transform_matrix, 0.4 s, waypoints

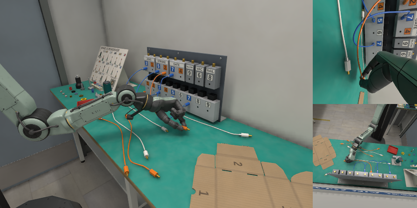R 784 -60 791, 54 -55 -64, 76 65 9, 1, tips 20 41 148, 22 69 149, 8 53 80, -14 49 71. Base. Camera 547 -690 1194, 19 89 -41, 97 -23 -5
matrix: -0.369 0.755 0.542 0.784 0.529 0.650 -0.546 -0.060 -0.764 0.085 -0.639 0.791; gripper: 0.001; thumb: 0.020 0.041 0.148; index: 0.022 0.069 0.149; middle: 0.008 0.053 0.080; ring: -0.014 0.049 0.071
base: 0.000 0.000 0.000

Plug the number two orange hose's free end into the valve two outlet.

matrix: -0.462 0.620 0.634 0.702 0.443 0.781 -0.441 -0.075 -0.769 0.077 -0.635 0.816; gripper: 0.000; thumb: 0.022 0.052 0.145; index: 0.024 0.057 0.145; middle: 0.008 0.054 0.076; ring: -0.013 0.050 0.069
